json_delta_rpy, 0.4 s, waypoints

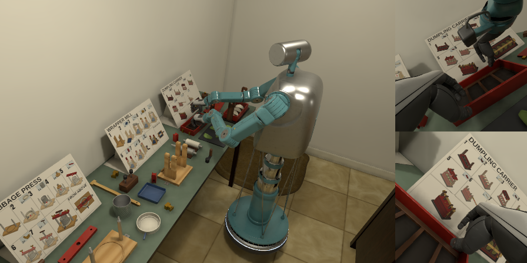R 643 -153 60, 20 -2 -98, 97 -9 21, 14, tips 15 27 124, 15 68 126, 6 44 74. L 550 -10 60, 19 -25 -95, -98 4 -20, 26, tips 15 -26 124, 21 -68 125, 4 -67 125. Base. Camera -127 1557 1175, 33 -76 -56, -90 -44 7

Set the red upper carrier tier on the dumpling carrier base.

{"right": {"position": {"x": -0.7, "y": 0.0, "z": -29.4}, "rotation": {"roll": -0.2, "pitch": -0.4, "yaw": 0.0}, "thumb": {"thumb_x": -0.4, "thumb_y": -0.2, "thumb_z": -0.1}, "index": {"index_x": -0.6, "index_y": -0.3, "index_z": -0.9}, "middle": {"middle_x": -0.1, "middle_y": 0.4, "middle_z": -0.1}}, "left": {"position": {"x": 0.5, "y": 0.1, "z": -28.8}, "rotation": {"roll": -0.3, "pitch": -0.3, "yaw": 0.0}, "thumb": {"thumb_x": 0.1, "thumb_y": 0.3, "thumb_z": 0.1}, "index": {"index_x": 0.0, "index_y": -0.5, "index_z": 0.3}, "middle": {"middle_x": 0.0, "middle_y": 0.5, "middle_z": 0.4}}}
